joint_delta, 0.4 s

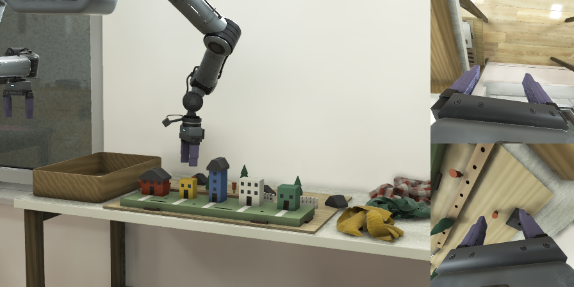R joints 43 33 -82 71 -58 -26 160, 414 -216 101, -4 4 -100, 69 72 0, 71. L joints -14 15 7 110 66 -108 -75, 300 419 239, 0 0 -100, 11 99 0, 94. Torso joints 703. Base. Camera -1746 -1240 517, 91 39 -15, 40 -92 1

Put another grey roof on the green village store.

R441449652404488428541500 B500500500
